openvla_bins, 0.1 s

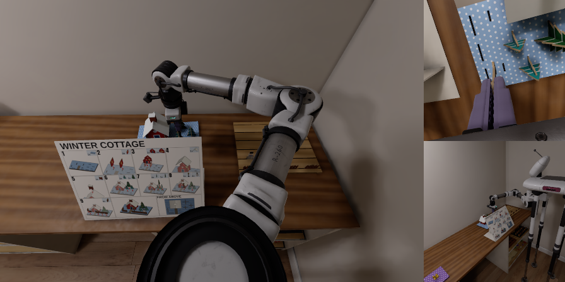R -131 -55 696, 1 61 79, -9 -79 61, 2. Base. Head 0 53. Camera 670, 0 -61 -80

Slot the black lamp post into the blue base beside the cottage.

112 131 132 128 128 127 0 128 128 128 128 128
